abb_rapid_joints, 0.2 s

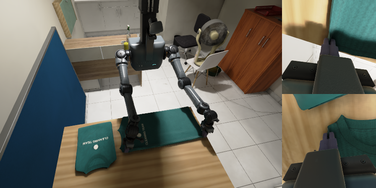R joints 66 1 -16 26 21 -77 78, 771 -305 810, 25 -31 -92, -96 -1 -26, 4. L joints 62 5 5 34 6 -81 -103, 765 328 807, 26 0 -97, -97 0 -26, 4. Torso joints 291. Base. Camera 1142 -273 1838, -65 13 -75, 18 98 1
T_ROB_R: MoveAbsJ [65.5,1.0,-16.1,26.0,20.9,-77.0,78.5], vmax, fine, tool0;
T_ROB_R: g_MoveTo 3.7;
T_ROB_L: MoveAbsJ [62.2,4.6,5.3,33.6,6.3,-80.8,-103.0], vmax, fine, tool0;
T_ROB_L: g_MoveTo 4.4;
Set_torso [291.3];
Set_base [0.0,0.0,0.0];

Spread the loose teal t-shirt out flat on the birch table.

T_ROB_R: MoveAbsJ [66.4,0.8,-16.0,24.1,20.1,-76.1,79.3], vmax, fine, tool0;
T_ROB_R: g_MoveTo 0.0;
T_ROB_L: MoveAbsJ [63.1,4.8,5.2,31.6,6.1,-79.8,-102.8], vmax, fine, tool0;
T_ROB_L: g_MoveTo 2.1;
